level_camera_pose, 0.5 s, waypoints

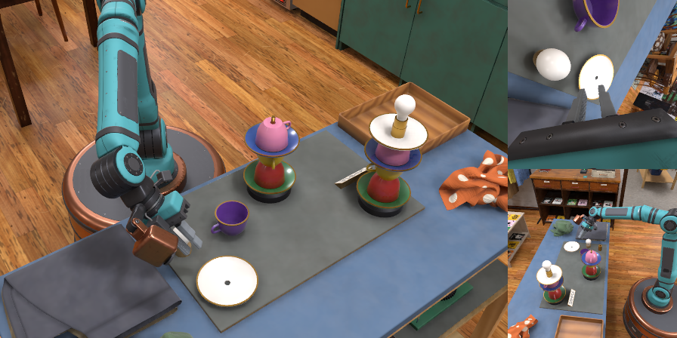R -109 924 773, 61 78 -16, 79 -61 2, 22. Camera 1022, 2 67 74, 100 -3 0
R473731443561578484579439502022

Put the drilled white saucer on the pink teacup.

R473740440568571482568429482022
